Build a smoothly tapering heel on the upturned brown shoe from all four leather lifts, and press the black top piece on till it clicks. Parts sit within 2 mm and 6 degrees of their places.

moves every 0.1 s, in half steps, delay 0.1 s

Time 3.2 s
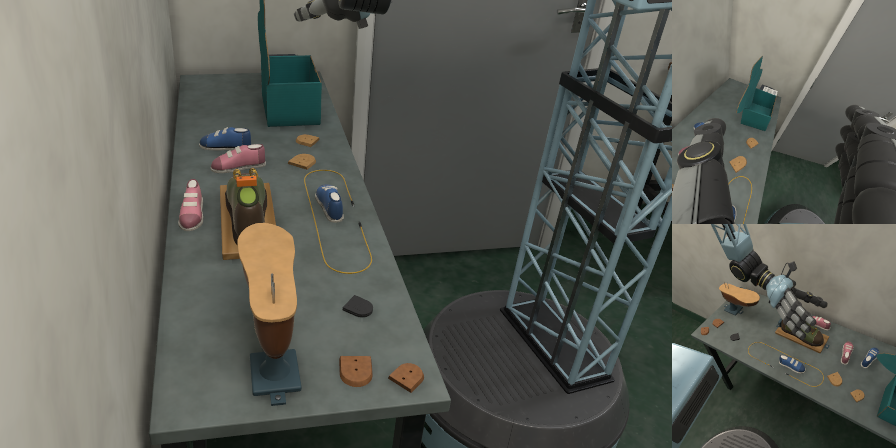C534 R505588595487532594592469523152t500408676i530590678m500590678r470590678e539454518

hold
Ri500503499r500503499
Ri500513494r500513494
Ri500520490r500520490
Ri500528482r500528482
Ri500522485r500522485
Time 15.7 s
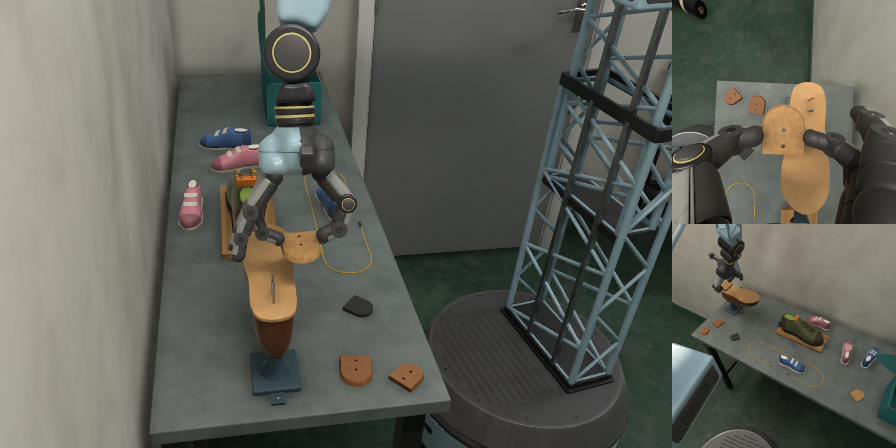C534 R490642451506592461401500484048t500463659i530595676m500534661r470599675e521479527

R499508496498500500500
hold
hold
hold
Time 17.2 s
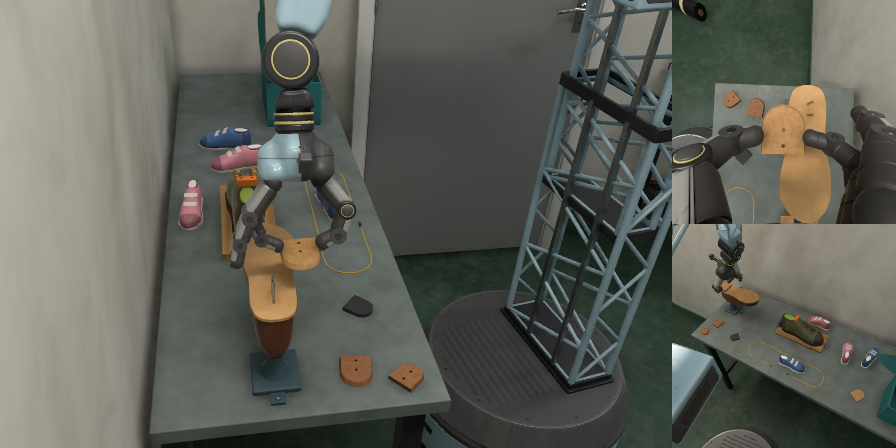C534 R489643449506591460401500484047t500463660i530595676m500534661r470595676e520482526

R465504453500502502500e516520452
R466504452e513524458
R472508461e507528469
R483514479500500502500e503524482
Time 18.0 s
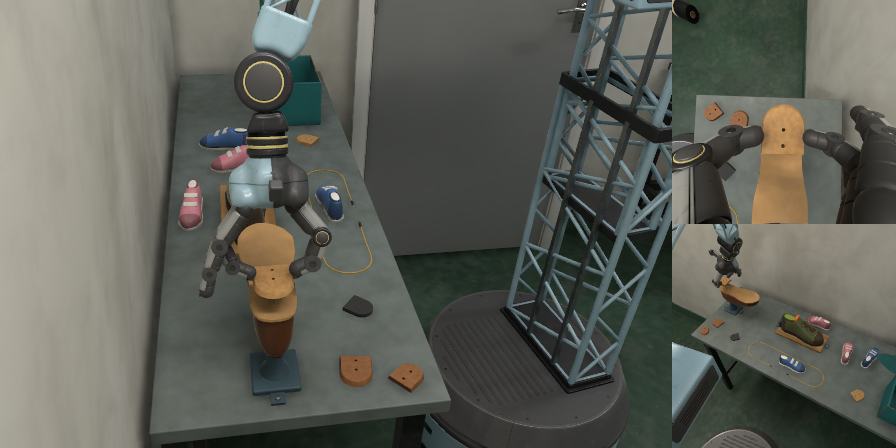C534 R480647437505592460401499484047t500463660i530595676m500534661r470595676e523490515

Re500500502
hold
hold
R500510500
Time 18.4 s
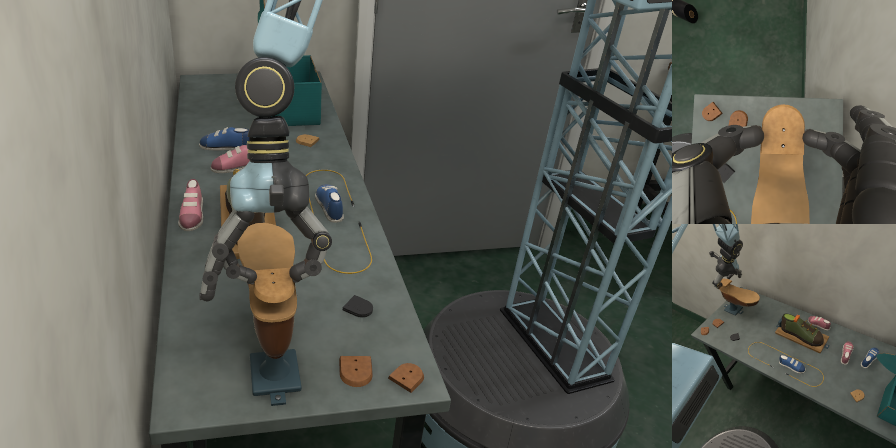C534 R481649437505591460401498485047t500463660i530595676m500534661r470595676e523492515

R500522500
R502532500
R502534500
R502528500
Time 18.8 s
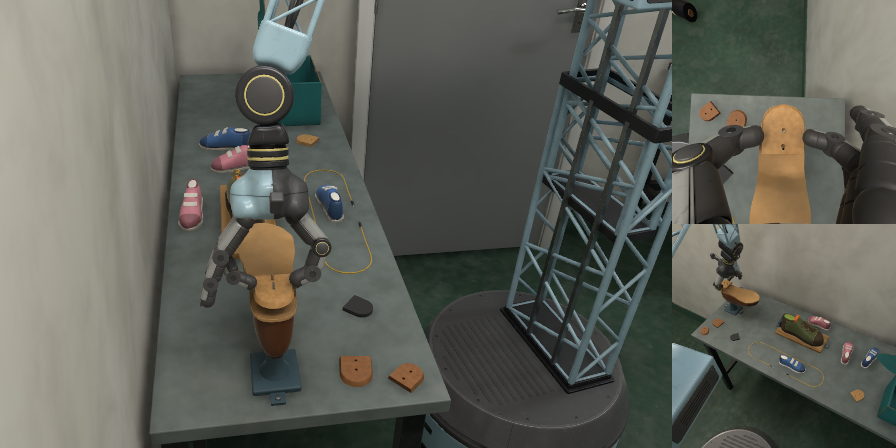C534 R481652437505591460401499484047t500463660i530595676m500534661r470595676e522495515

R500518500t500515493m500477490
R500510500t500505498m500492498
R502506500t500500501m500500501
Rm500501502
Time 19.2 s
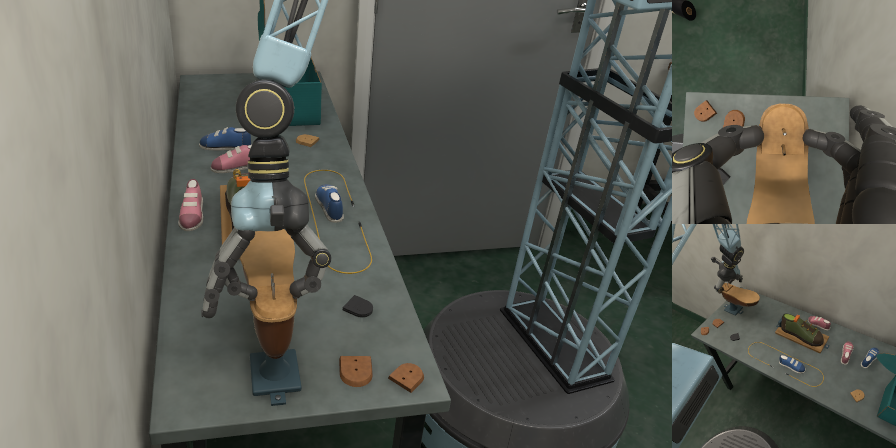C534 R481657437505591460401499484047t500463660i530595676m500534661r470595676e521499515

Rt500499502m500501503
Rt500499502m500501503
R500502500t500496506m500503506
Rt500492509i500510495m500506510r500510495
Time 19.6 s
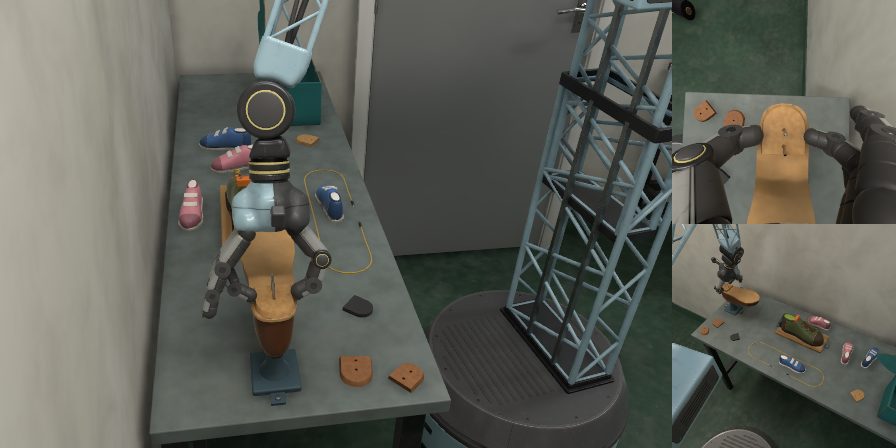C534 R481657437505591460401498484051t500462661i530595676m500536664r470595676e521499515

Rt500494507i500519489m500508510r500519489
Rt500495504i500520488m500509508r500520488
Rt500496500i500519487m500510505r500519487
R502512498t500499498i500513491m500512504r500513490
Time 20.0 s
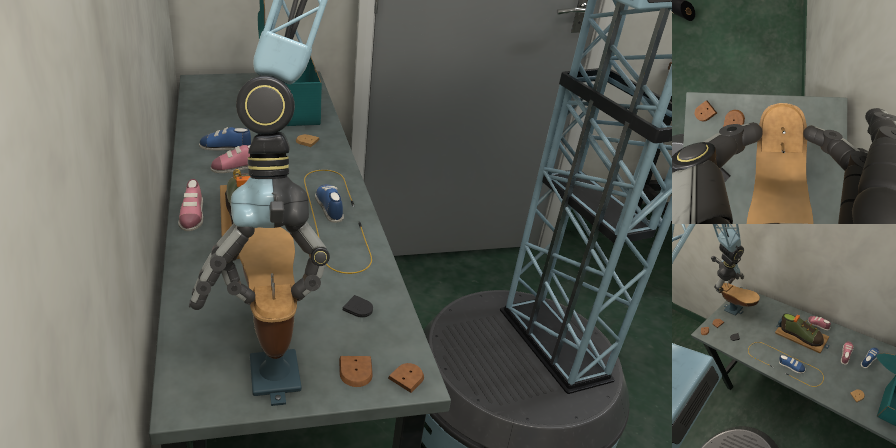C534 R480655437504591460401498485053t500460667i530613666m500536672r470613666e521498515

R502502498t500499499i500508494m500513504
R502488498t500499501i500504496m500514503r500505496
R500468498t500498502i500502498m500507500
R500444500t500499502m500497497
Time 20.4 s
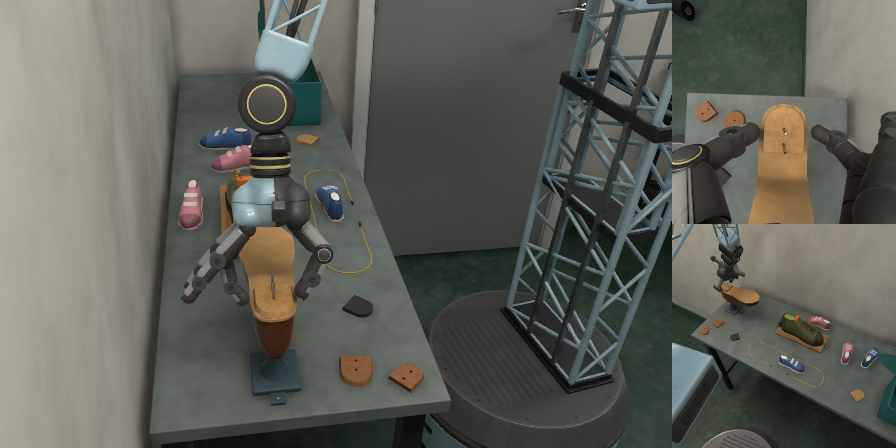C534 R481654437505591460401498485068t500457668i530623658m500548675r470624658e521497515

R500426502m500494497
R500424502m500495498
R498440500m500497499
R500464500
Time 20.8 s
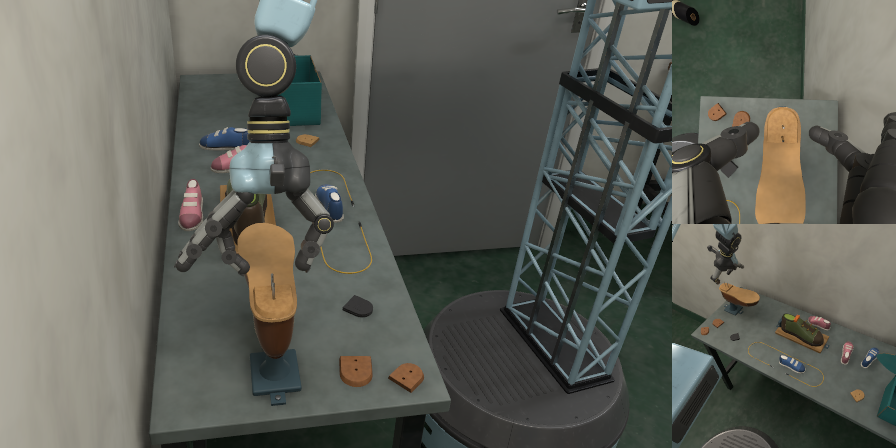C534 R481639437504591460401498485064t500455669i530625657m500543672r470624657e524485516

R500484500
hold
hold
hold
Rt500502501i500498502r500498502
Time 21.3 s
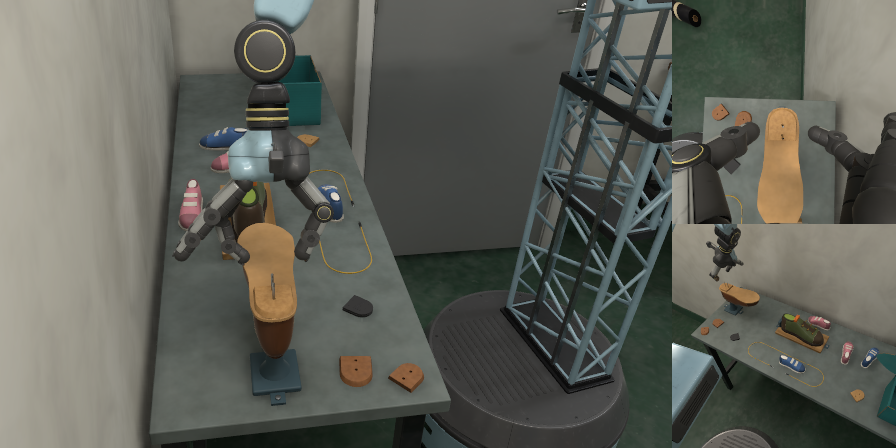C534 R481636437505591460401498484063t500456669i530625657m500542672r470624657e525481516

Rt500518507i500487511m500494506r500487510
Rt500542508i500442531m500484513r500442531
Rt500565501i500406532m500474516r500406532
Rt500578483i500408522m500473511r500408522
Ri500438506m500482504r500438506
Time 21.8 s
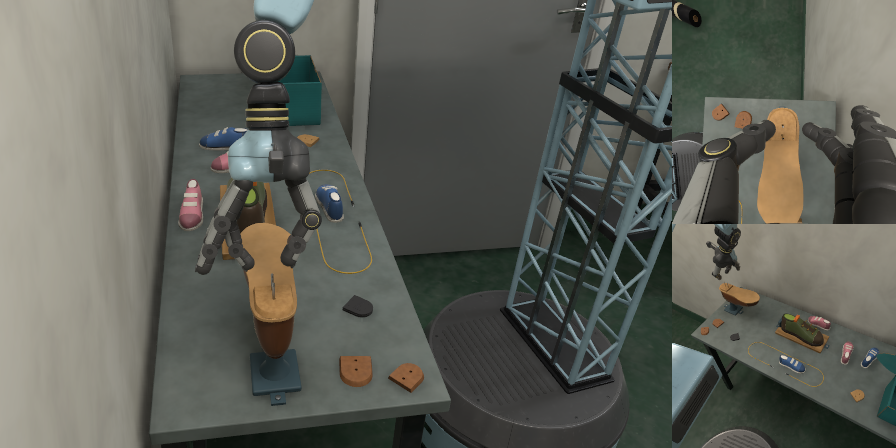C534 R481636437505591460401499484023t500486678i530580684m500533684r470580684e525481516

Rt500537482m500490500
Rt500527482i500485498m500486499r500483497
Ri500490498m500483500
R504498503t500522483m500482500
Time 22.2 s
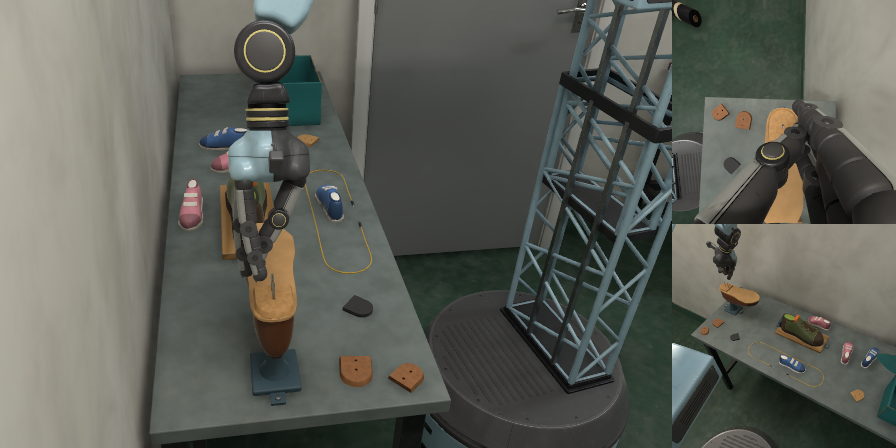C534 R481636437505591460401499484000t500523675i530518690m500538691r470518690e525481516

R511490508500500502500m500481499r500498500
R526484517497502508500t500519483m500483500
R549490533493506515500t500521481m500485500
R573504549492508521500m500484500
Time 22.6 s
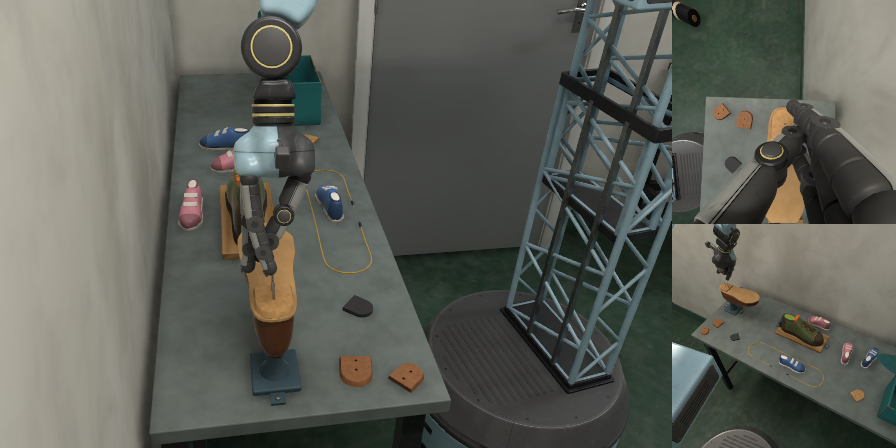C534 R483635438503591459401496485000t500522675i530512689m500541692r470512689e525478519

R580520554492508523500t500522480m500487500
R578536552492508521500t500521479m500489500e446540602
R575552547491508517500t500520480e446568588
R570570542488506508500t500519481e448594576
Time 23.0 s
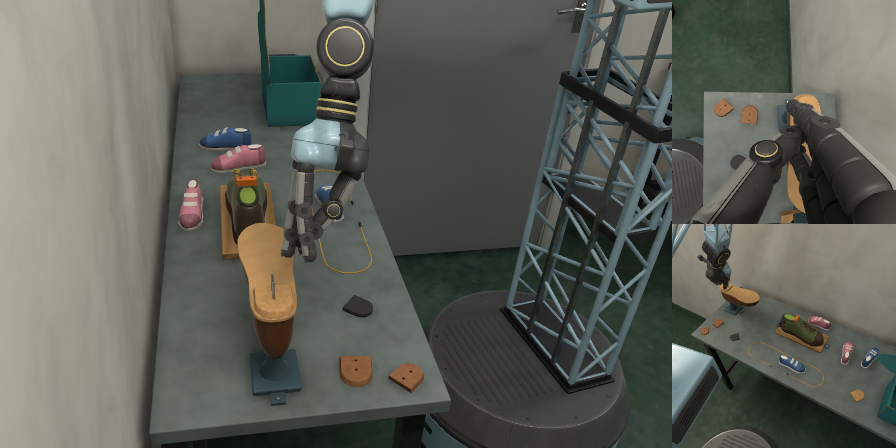C534 R498638449486588455402480492000t500523673i530512689m500541692r470512689e517478538

R564588539488504498500t500516485e451616575
R549602535486502485500t500516485m500489500e457626572
R534608528484498475500e468628568
R523604518484496473500t500515486m500490500e476628569
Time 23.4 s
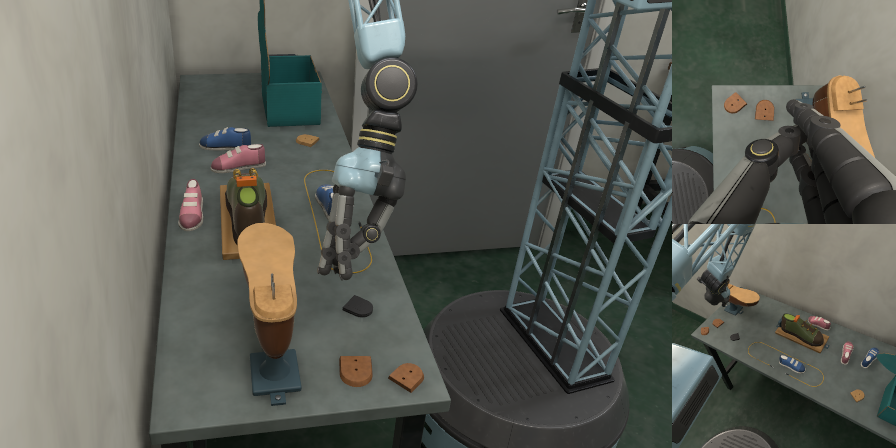C534 R512656457484584448402480497000t500523672i530512689m500541692r470512689e508499552

R514596515486494473500e485630577
R505578509489496480500t500516486e494614570
R501560508494496487500t500515488e499588553
R500534502495498493500m500490499e502554535
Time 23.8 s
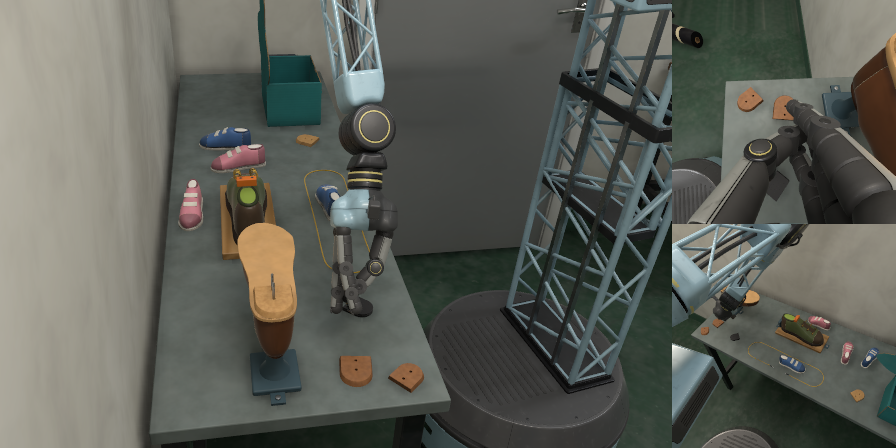C534 R516676460501580440400497495000t500522671i530512689m500541692r470512689e504525566

R502522502t500516487m500490499
R498508502t500516488m500490499
Rm500488498
hold
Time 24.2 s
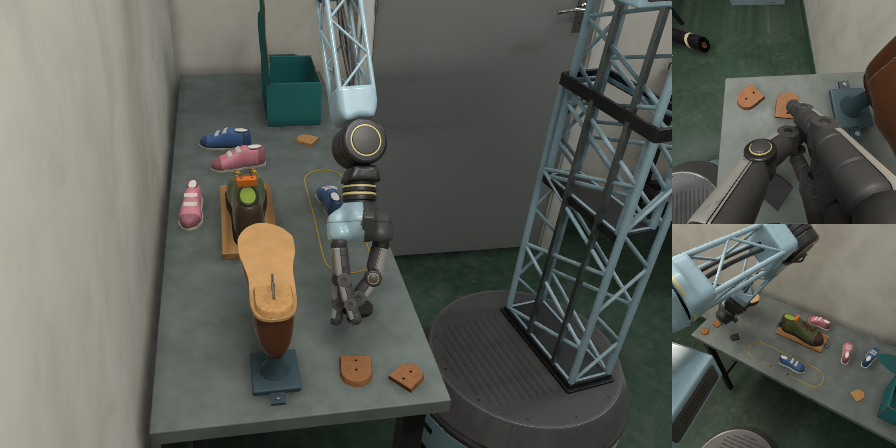C534 R515680460504579439400500494000t500521672i530512689m500542692r470512689e505532570

R500500500t500516489m500491498
Rt500513490m500487498
Rt500512490m500485498
Rt500513489m500482498
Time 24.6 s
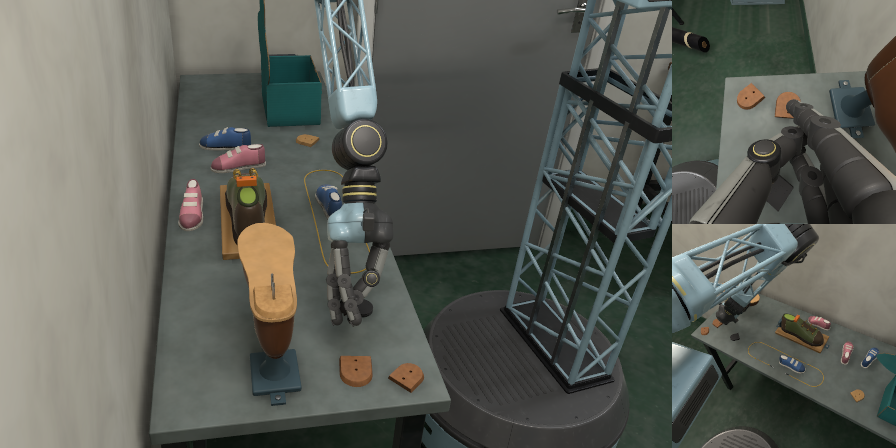C534 R516681460503579439400500494000t500527669i530512689m500541690r470512689e505533570

R501502492t500510491m500484499
R502508478t500512489
R503512460500500498500t500513488m500485500
R504516444t500513488m500485500
R507520434t500511490m500484500
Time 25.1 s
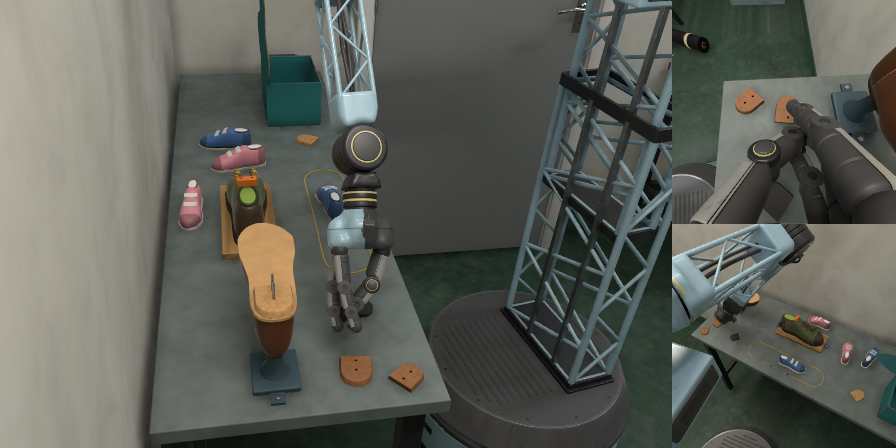C534 R516682456504579439400500494000t500528668i530512689m500541690r470512689e505534566

R508520432t500511489m500484500
R504520444t500512489m500484499
R502520464t500511490
R503520484t500512490m500485499
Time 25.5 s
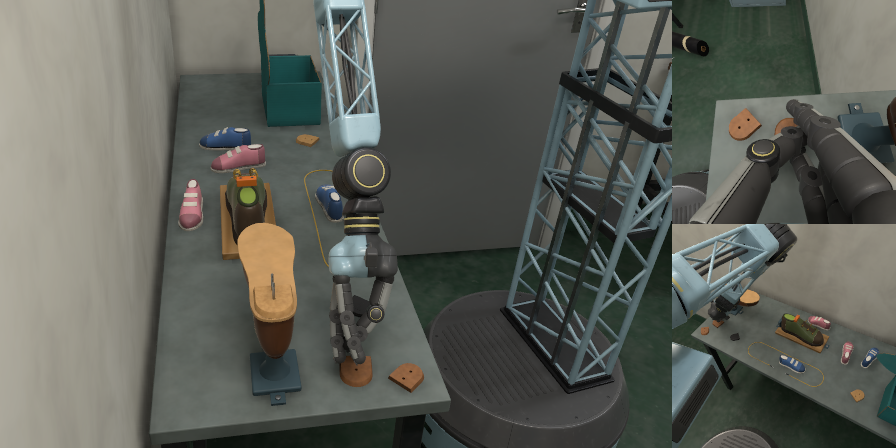C534 R517686442505579439400501494000t500527669i530512689m500541691r470512689e507539553

R501516494t500513489m500485498
R506516503t500511491m500485499
R514516511t500512489m500486499
R525516520500498498500t500512489m500486500
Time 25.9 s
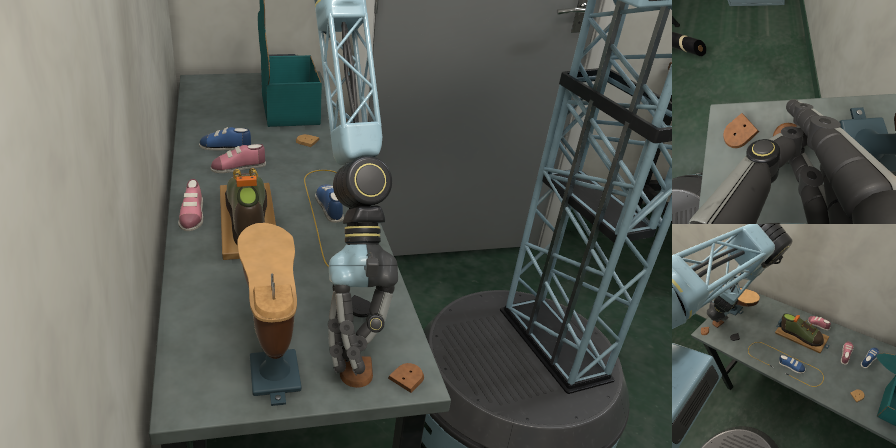C534 R517688440503579439400500494000t500527668i530512689m500540690r470510689e508540551

R531516530t500511490m500485500
R533516530t500512489m500483499
R533514530t500510491m500485499
R533514532t500513490m500484499
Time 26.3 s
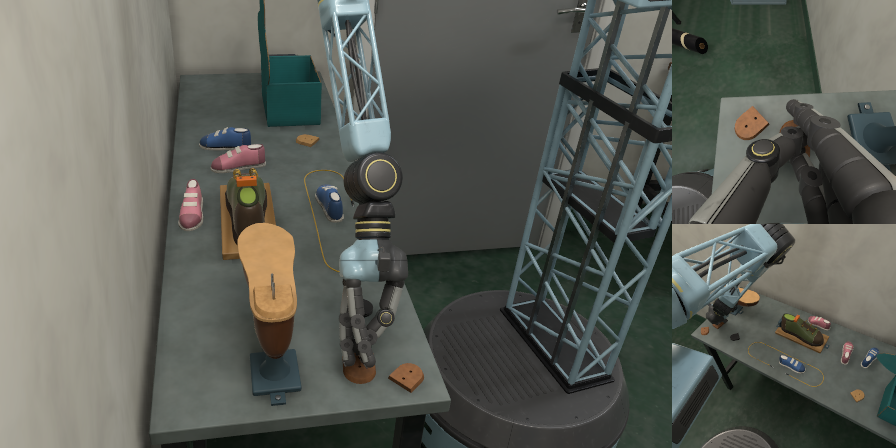C534 R522688444503579439400499493000t500527668i530512689m500541691r470512689e507540553

R533514532t500514489m500486499
R533512530t500515488m500485498
R533512530t500513489m500485499
R531512530t500512489m500483499r500499499
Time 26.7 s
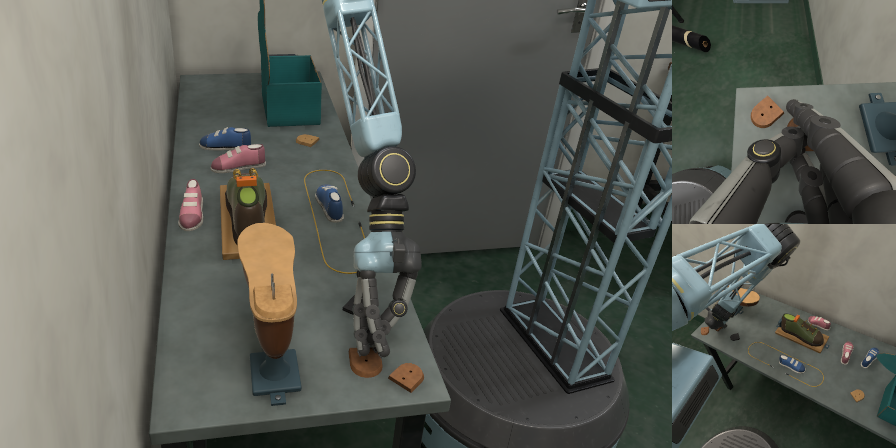C534 R528688450503579439400499493000t500528668i530512689m500542690r470513689e507539557

R529512529t500509491m500482499r500497499
R523504520t500511490m500484500r500495498
R512490510t500509492m500482499
R504476503t500510491
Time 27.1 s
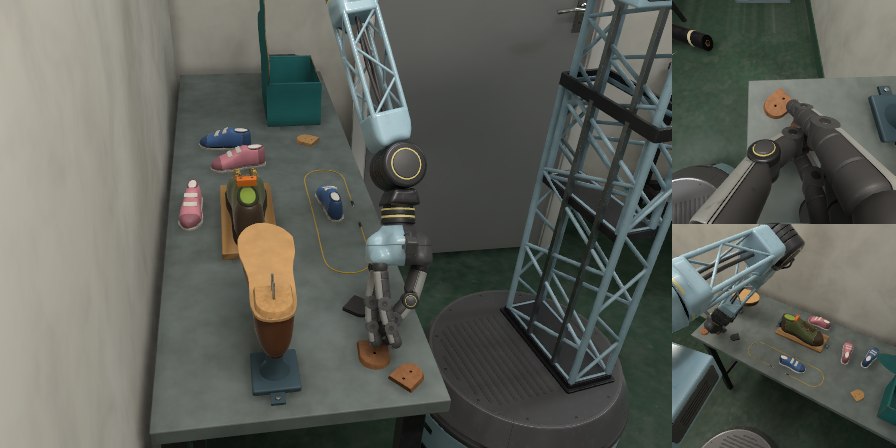C534 R533688455503579439400499493000t500528668i530512689m500541690r470516690e506540560

R500464502t500511491m500484499r500498500
R502468502502502502500t500515487m500484498r500500501
R498474502503504509500t500510491m500485499
R491482507505506509500t500511491m500483499
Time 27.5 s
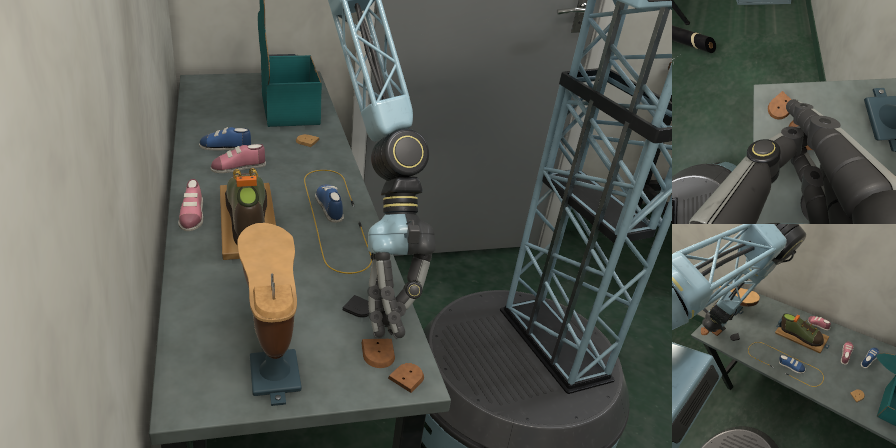C534 R533682456503579439400499494000t500528668i530512689m500541690r470512689e506533560

R475486514504508503500t500511490m500482499
R473494516501506496500t500510491m500484500
R480506513499500492500
R493510505499498492500t500511490
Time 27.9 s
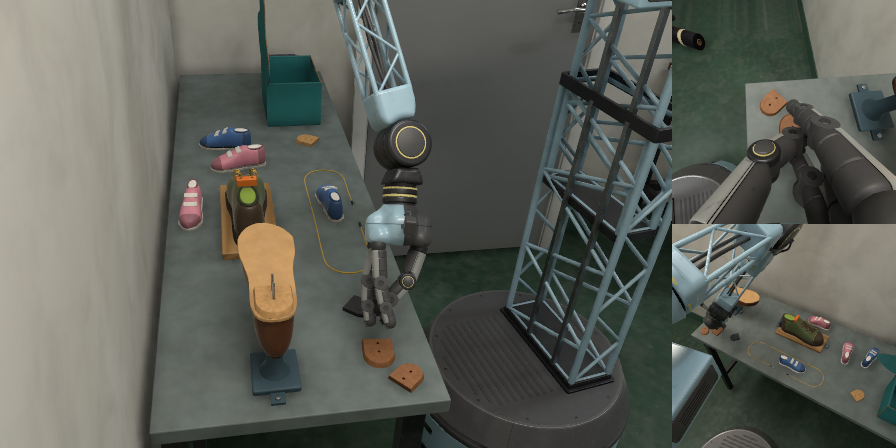C534 R529679458498580441400497499000t500528668i530512689m500541690r470512689e505528559

Rt500515487
Rt500510491m500484499
Rt500511491
Rt500512490m500484498
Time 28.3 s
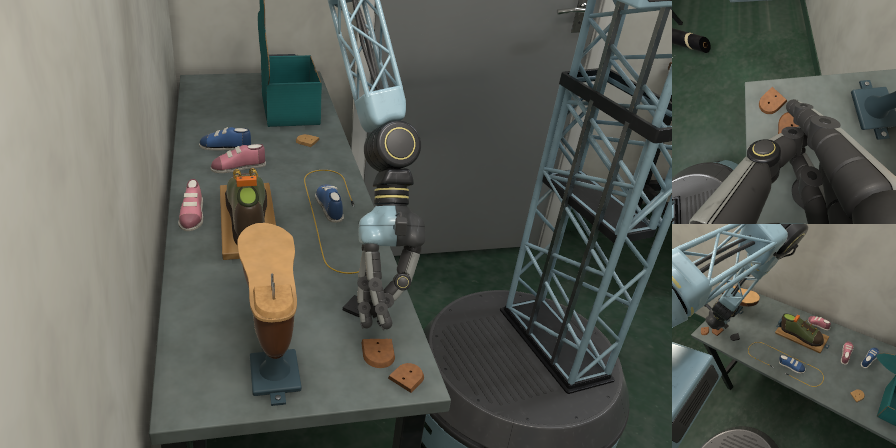C534 R529681458502580440400501498000t500528668i530512689m500542691r470512689e505530562

Rt500505496i500506501m500488499r500506501
Rt500480511i500531503m500507499r500527502
Rt500435522i500577491m500533496r500577491
Rt500396513i500597474m500551488r500598474
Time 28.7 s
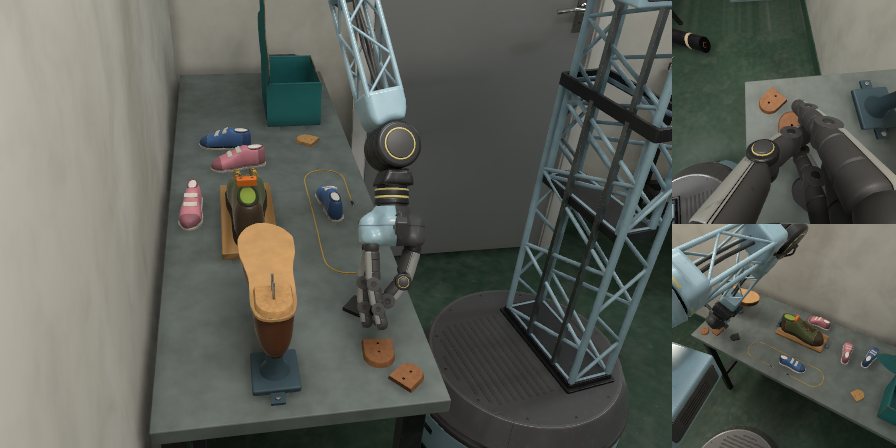C534 R529681458502580440400500498000t500521672i530527691m500543690r470525691e505530562

Rt500394498i500584466m500548487r500586466
Rm500528490
Rt500458486m500511495
Rt500482493i500507494m500501499r500509493
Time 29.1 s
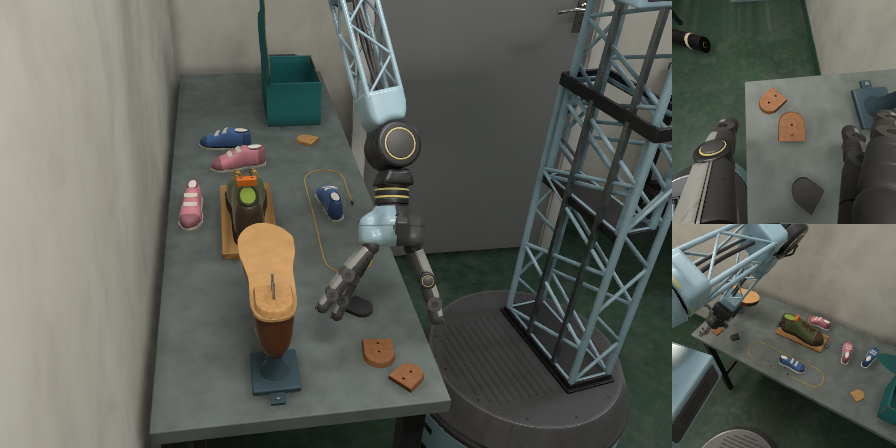C534 R529681458502580440400500498152t500416680i530620661m500594678r470619661e505530562

hold
Rt500501500m500495500
R500498498500500502500t500507501i500501499m500492500
R501496496t500511500m500489499
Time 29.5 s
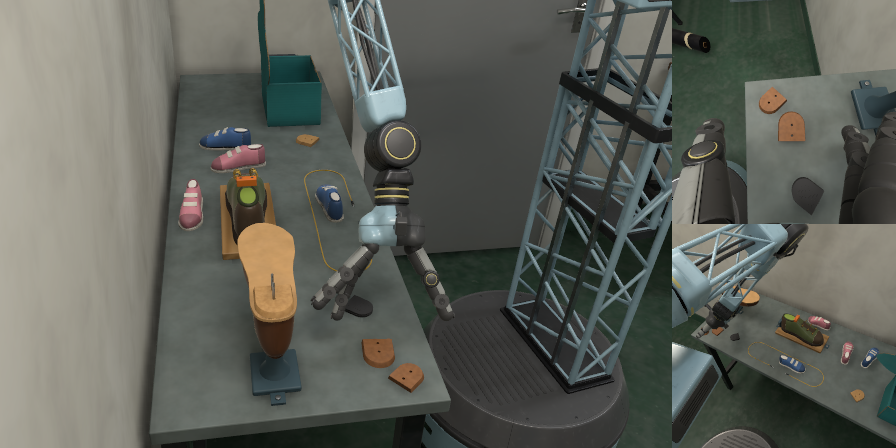C534 R528681458502580440400500498152t500407676i530624658m500590679r470625656e505530562

R501496496502500502500t500510499m500490499
R501496496501500504500t500509499m500490499
R501494496t500508499m500490500
R501496496501502504500t500507500m500490500
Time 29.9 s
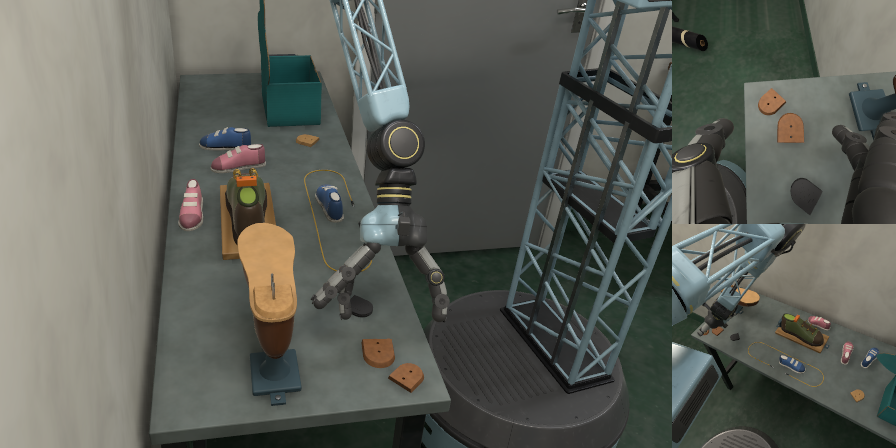C534 R529680457500580441400498498134t500419676i530623658m500577678r470625657e505528559

R499498496t500507499m500489500
R499504494502500502500t500507500m500488500
R495510495501500504500t500507500m500488500
R493514495501500504500t500508500m500488500
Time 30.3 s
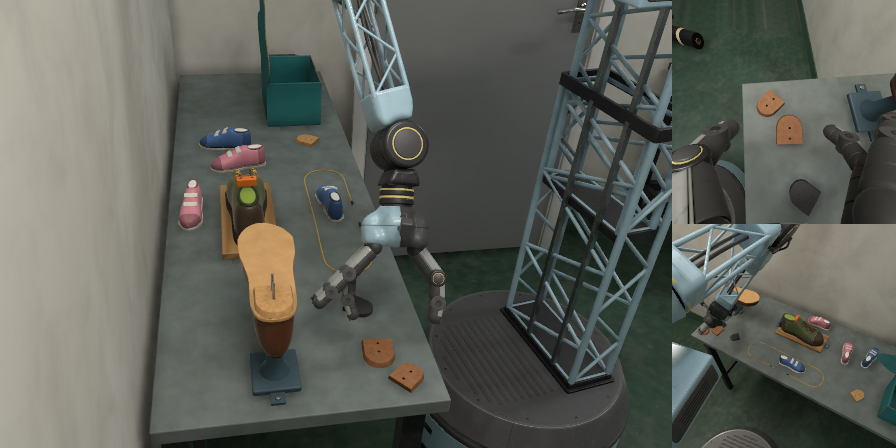C534 R528680456498581441400496498113t500427676i530623658m500564678r470625657e506527556

R493516493501500504500t500508500m500488500
R493516493501500504500t500509500m500488500
R495516493501500504500t500509500m500488495
R493516495t500509500m500488490
